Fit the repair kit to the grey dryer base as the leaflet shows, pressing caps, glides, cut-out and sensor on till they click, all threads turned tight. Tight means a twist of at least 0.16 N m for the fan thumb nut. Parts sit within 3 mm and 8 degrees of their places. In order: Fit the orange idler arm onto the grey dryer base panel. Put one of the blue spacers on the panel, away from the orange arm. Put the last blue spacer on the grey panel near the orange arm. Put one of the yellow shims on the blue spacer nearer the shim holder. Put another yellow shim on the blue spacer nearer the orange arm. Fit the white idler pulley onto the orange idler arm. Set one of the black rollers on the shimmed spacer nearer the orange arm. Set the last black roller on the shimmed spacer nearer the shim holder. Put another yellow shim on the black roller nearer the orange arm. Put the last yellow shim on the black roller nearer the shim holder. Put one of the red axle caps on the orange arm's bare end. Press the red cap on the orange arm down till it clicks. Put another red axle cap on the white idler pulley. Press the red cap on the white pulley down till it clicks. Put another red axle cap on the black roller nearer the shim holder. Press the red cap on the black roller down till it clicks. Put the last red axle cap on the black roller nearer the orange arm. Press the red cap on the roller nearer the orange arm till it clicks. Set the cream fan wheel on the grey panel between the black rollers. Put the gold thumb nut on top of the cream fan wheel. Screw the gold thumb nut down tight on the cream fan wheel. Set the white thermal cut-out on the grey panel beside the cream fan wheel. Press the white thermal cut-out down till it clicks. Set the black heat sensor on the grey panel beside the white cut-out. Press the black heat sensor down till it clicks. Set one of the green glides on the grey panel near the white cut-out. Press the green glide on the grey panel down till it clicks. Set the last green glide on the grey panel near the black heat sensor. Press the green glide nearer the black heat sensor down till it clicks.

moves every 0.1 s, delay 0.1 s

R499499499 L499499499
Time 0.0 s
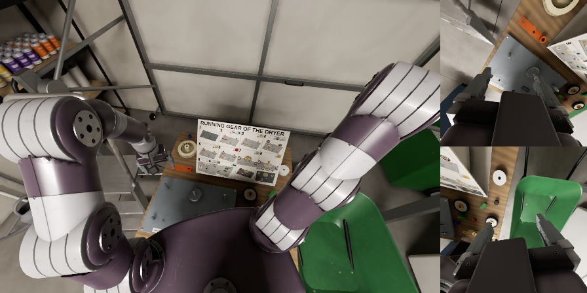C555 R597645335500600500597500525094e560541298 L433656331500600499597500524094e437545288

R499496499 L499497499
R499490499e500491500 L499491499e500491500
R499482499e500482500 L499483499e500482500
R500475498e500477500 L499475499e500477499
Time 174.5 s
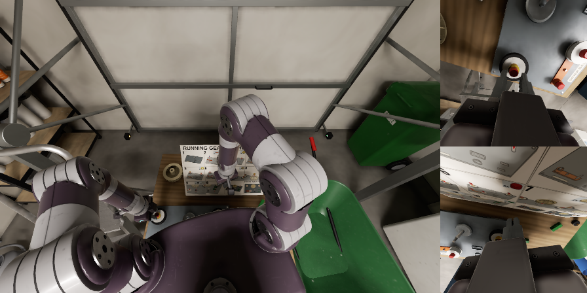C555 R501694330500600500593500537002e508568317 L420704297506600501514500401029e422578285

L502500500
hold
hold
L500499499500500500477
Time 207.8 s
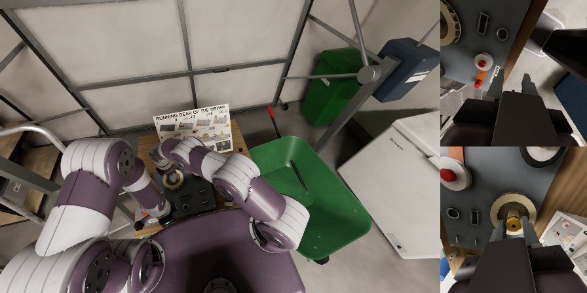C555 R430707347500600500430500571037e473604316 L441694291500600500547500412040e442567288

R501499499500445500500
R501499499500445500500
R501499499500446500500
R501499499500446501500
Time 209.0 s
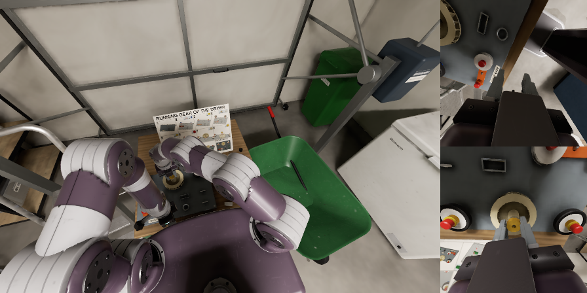C555 R430707347500600500407500462029e473604316 L442694291500600500547500412040e442567288

R502499500500555500500
R502499500500556500500
R502499500500556500500
R502499500500556500500
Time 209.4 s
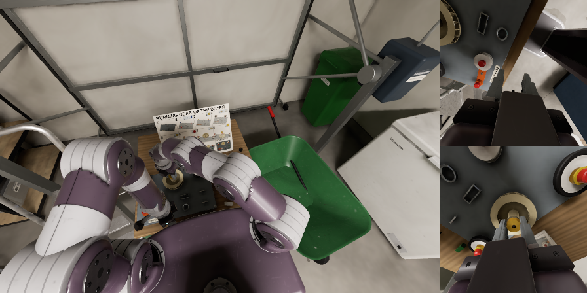C555 R430706347500600500408500538029e474604316 L442693291500600500547500412040e442566288

R502499500500555500500
R502499500500556500500
R502499500500556500500
R502499500500556500500
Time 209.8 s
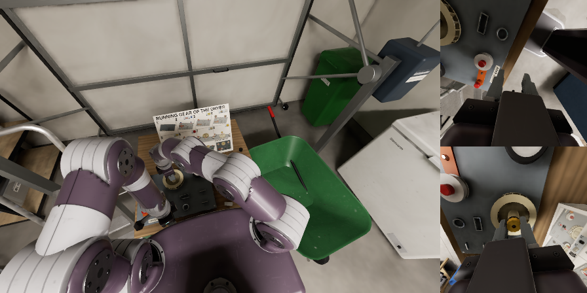C555 R430706347500600500462500593029e474604316 L442693291500600500547500412040e442566288

R502499500500555500500
R502499500500556500500
R502499500500556500500
R502499500500556500500
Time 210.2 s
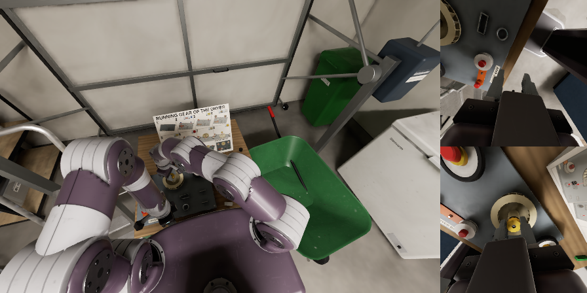C555 R430706347500600500538500593029e473604316 L442693291500600500547500412040e442566288

R502499500500556500500
R502499500500555500500
R502499500500556499500
R502499500500557500500
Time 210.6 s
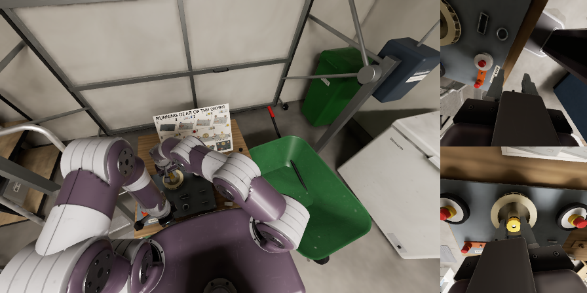C555 R430706347500600500592500539029e473604316 L442693291500600500547500412040e442566288

R502499500500556500500
R502499500500556500500
R502499500501555500500
R502499500500556500500
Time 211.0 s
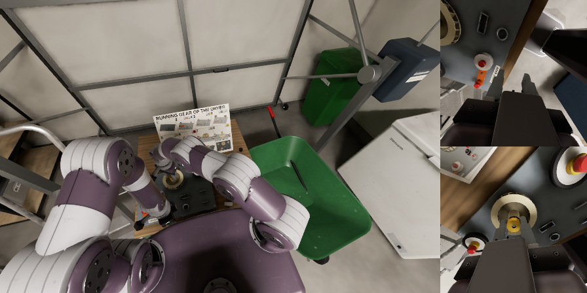C555 R430706347500600500592500462029e473604316 L442693291500600500547500412040e442566288

R502499500500556500500
R502499500500556500500
R502499500500555499500e501504498 Le500500501
R502499500500555499500
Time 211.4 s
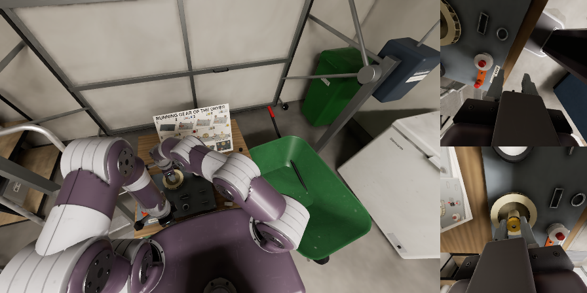C555 R430706347500600500538500407029e473604316 L442693291500600500547500412040e442566288

R502499500500552500500
R502499500500534500500
hold
R502499500500503500500
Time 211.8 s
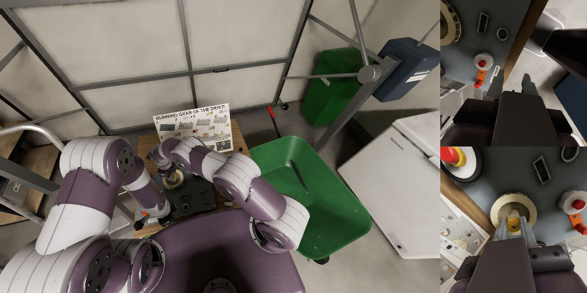C555 R430706347500600500481500402029e474604316 L442693291500600500547500412040e442566288

hold
hold
R502499500500500500510
R502499500500500500508
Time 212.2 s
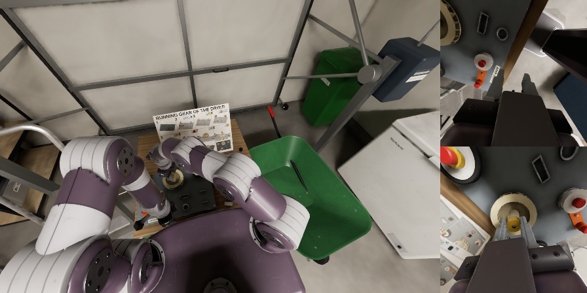C555 R430706347500600500480500402029e474604316 L442693291500600500547500412040e442566288

hold
hold
R501499498500497500500
R501499498500478500500
